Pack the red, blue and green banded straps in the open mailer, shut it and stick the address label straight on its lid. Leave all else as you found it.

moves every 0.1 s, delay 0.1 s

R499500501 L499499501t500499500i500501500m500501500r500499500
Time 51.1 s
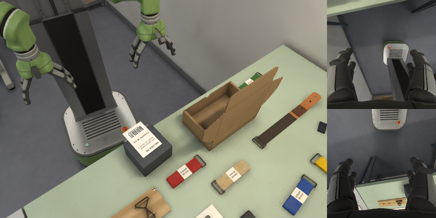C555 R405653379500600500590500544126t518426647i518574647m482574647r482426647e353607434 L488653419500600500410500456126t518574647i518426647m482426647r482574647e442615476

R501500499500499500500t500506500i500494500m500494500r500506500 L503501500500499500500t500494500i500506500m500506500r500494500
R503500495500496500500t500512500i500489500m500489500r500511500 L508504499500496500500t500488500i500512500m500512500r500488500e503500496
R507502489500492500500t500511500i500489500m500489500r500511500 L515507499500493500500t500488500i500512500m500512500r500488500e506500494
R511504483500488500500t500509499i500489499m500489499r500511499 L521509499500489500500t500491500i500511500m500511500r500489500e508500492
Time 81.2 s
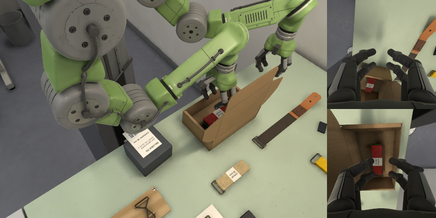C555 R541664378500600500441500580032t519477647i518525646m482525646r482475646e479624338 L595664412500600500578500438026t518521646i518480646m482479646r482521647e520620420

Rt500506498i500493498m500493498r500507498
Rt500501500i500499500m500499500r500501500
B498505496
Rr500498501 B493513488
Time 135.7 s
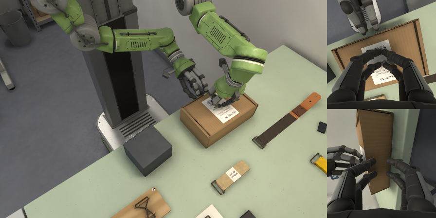C555 R532684400552541425476591533022t518481646i518519646m482519647r482481646e430632425 L546672382490597523596504526000t518507647i518493647m482493647r482511646e521609438

R502501497 Lt500498500i500500499r500498501
R501500498 Lm500502500r500497501
hold
L498504502r500497501
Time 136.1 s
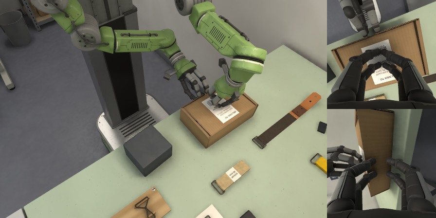C555 R532685399552541425476591534022t518481646i518519646m482519647r482481646e430632425 L546672382490597523596504526000t518506647i518491647m482494647r482509646e521609438

L498502502t500498500i500501500m500502500r500496501
L496499504500500500500m500501500
L494495507t500497498i500504498m500504498r500497498
L490494512t500492496i500512495m500512495r500490495
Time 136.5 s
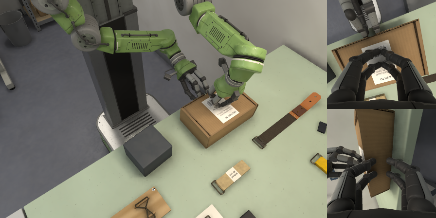C555 R533685399552541426476591534022t518481646i518519646m482519647r482481646e430632425 L546672383490597523596503527000t518505647i518491647m482494647r482507647e520609438

L488495516500500500500t500489494i500518492m500518491r500485492
L488500517t500495498i500509497m500508497r500493497
L490504514t500497499i500506498m500505498r500495498
L493508509i500505498r500496498
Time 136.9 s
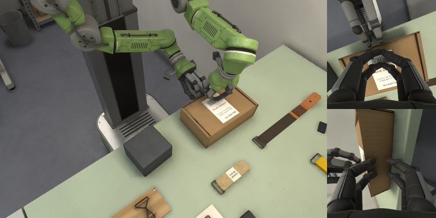C555 R532684399552541425476591534022t518481646i518519646m482519647r482481646e430632425 L542671389490597522596503526000t518504646i518492647m482495647r482507646e517611445

L497509504
L499506501t500497498m500505498r500496498
L499506501m500504498
hold
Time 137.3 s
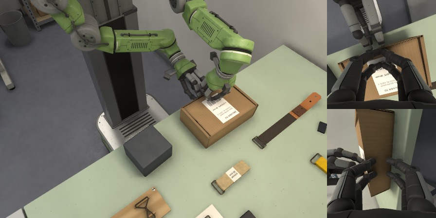C555 R532684399552541425476591534022t518481646i518519646m482519647r482481646e430632425 L540673390490597522596503527000t518505647i518492647m482496646r482508646e516613447

Li500505498r500496499
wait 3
Lt500497499i500504498m500504499r500497499
R500500499
Lm500503499
hold
Lt500498498m500503499
hold
hold
L500504501m500503499
hold
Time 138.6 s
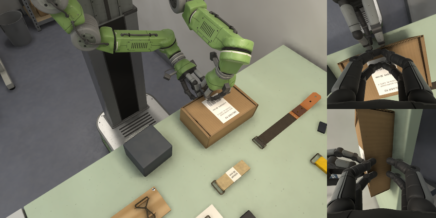C555 R532685399552541425476591534022t518481646i518519646m482519647r482481646e430632425 L541673390490597522596503527000t518505646i518493646m482495645r482508645e516613447

L499503502r500497499
L498502503m500503499
L496501505
R499499502 L495500506
R496498506 L496494506r500498499
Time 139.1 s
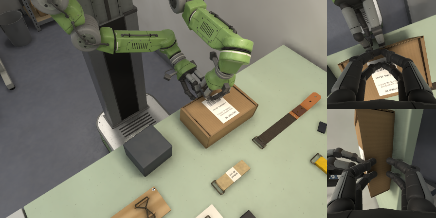C555 R533685399552541426476591534022t518481646i518519646m482519647r482481646e430632425 L540673391490597522596504526000t518505646i518493646m482495645r482508645e515613448

R493497508t500497500i500503500m500503500r500496500 L498486504500500500500i500503498m500502499
R487495508t500491500i500509500m500509500r500491500 L505477502499500500500t500504500i500497499m500496500r500504500
R482492507t500491500i500510500m500510500r500490500 L514472501499500500500t500516501i500486501m500483502r500515502
R475487501501500501500t500493500 L526469500498500499500t500523501i500479501m500476501r500521502e511475496
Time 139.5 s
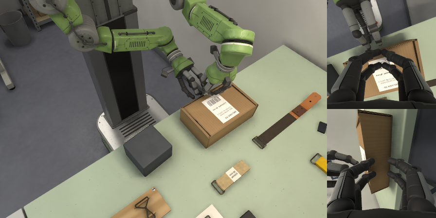C555 R529683402552541426476591534032t518476646i518523646m482524647r482476647e428632425 L541666392490597521596504527000t518507646i518491646m482493645r482510645e515611449

R471483495502500501500 L536469500497500499500t500520500i500481501m500479501r500519501
R469482491502500501500m500501500 L541470501496500499500t500511500r500511500
R471483490501500501500 L540473501496500499500t500503500m500495500r500504500
R478487492501500501500 L531479501497500498500i500499500m500499500e514482496
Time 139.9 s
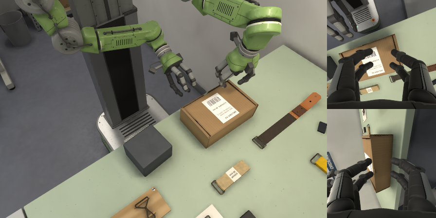C555 R516676399552545427474589536042t518471646i518529646m482529647r482471647e413631419 L558653392491598516596505526043t518529647i518471647m482471647r482530647e523600447

R485491495 L521486501r500499500
L509493501499500499500
R497499500 Lt500499500m500501500
hold
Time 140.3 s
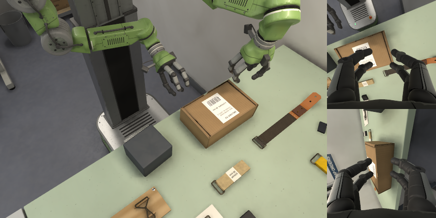C555 R512673398552546428473589537042t518471646i518529646m482529647r482471647e408630418 L564649392492599514596504526042t518529647i518471647m482471647r482529647e525596446

Li500501500r500499500
hold
Lm500501500
hold
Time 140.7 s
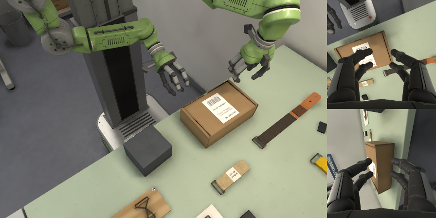C555 R512673398552545427474589537042t518471646i518529646m482529647r482471647e409630418 L564649392492599514596504526041t518528647i518472647m482471647r482528647e525597446

R499500501
hold
hold
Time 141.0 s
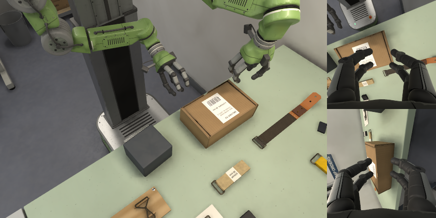C555 R512674398552545427474589537042t518471646i518529646m482529647r482471647e409630418 L564649392493599514596504526041t518528647i518472647m482472647r482528647e525597446

hold
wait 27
R499499501
done
